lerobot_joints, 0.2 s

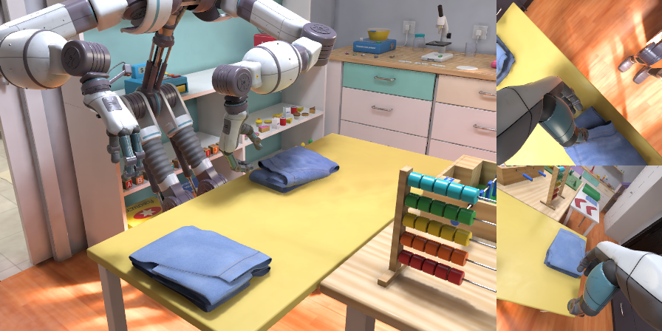R joints -28 64 52 122 -120 66 -153, 466 -611 204, -10 1 -100, 97 -24 -9, 69, tips 21 14 153, 30 102 154, 6 103 155. L joints 95 -1 -94 92 68 -95 -10, 519 -192 102, 18 69 -70, 17 68 71, 44, tips 21 -26 153, 30 -90 155, 6 -90 154. Torso joints 458. Base. Camera 1345 -1261 635, -57 73 -39, 79 61 -2
{"right_j1.pos": -28.1, "right_j2.pos": 63.7, "right_j3.pos": 51.9, "right_j4.pos": 122.2, "right_j5.pos": -119.6, "right_j6.pos": 66.0, "right_j7.pos": -153.5, "right_grip.pos": 58, "right_thumb_x.pos": 21.3, "right_thumb_y.pos": 13.6, "right_thumb_z.pos": 152.8, "right_index_x.pos": 30.3, "right_index_y.pos": 102.4, "right_index_z.pos": 154.5, "right_middle_x.pos": 5.9, "right_middle_y.pos": 103.0, "right_middle_z.pos": 154.5, "left_j1.pos": 95.5, "left_j2.pos": -0.6, "left_j3.pos": -94.1, "left_j4.pos": 92.2, "left_j5.pos": 68.0, "left_j6.pos": -95.1, "left_j7.pos": -10.3, "left_grip.pos": 37, "left_thumb_x.pos": 20.8, "left_thumb_y.pos": -25.8, "left_thumb_z.pos": 152.9, "left_index_x.pos": 30.0, "left_index_y.pos": -89.6, "left_index_z.pos": 154.6, "left_middle_x.pos": 6.0, "left_middle_y.pos": -90.0, "left_middle_z.pos": 154.5, "t1.pos": 458.4, "forward.pos": 0.0, "left.pos": 0.0, "turn_left.pos": 0.0}

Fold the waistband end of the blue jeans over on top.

{"right_j1.pos": -28.2, "right_j2.pos": 63.7, "right_j3.pos": 51.8, "right_j4.pos": 122.1, "right_j5.pos": -119.7, "right_j6.pos": 66.0, "right_j7.pos": -153.4, "right_grip.pos": 58, "right_thumb_x.pos": 21.4, "right_thumb_y.pos": 13.3, "right_thumb_z.pos": 152.8, "right_index_x.pos": 30.2, "right_index_y.pos": 102.7, "right_index_z.pos": 154.5, "right_middle_x.pos": 5.9, "right_middle_y.pos": 102.4, "right_middle_z.pos": 154.6, "left_j1.pos": 95.4, "left_j2.pos": 0.4, "left_j3.pos": -95.5, "left_j4.pos": 94.9, "left_j5.pos": 68.1, "left_j6.pos": -94.4, "left_j7.pos": -10.8, "left_grip.pos": 37, "left_thumb_x.pos": 21.1, "left_thumb_y.pos": -25.9, "left_thumb_z.pos": 153.0, "left_index_x.pos": 30.0, "left_index_y.pos": -89.4, "left_index_z.pos": 154.6, "left_middle_x.pos": 6.0, "left_middle_y.pos": -89.7, "left_middle_z.pos": 154.5, "t1.pos": 459.1, "forward.pos": -0.1, "left.pos": 0.1, "turn_left.pos": 0.0}
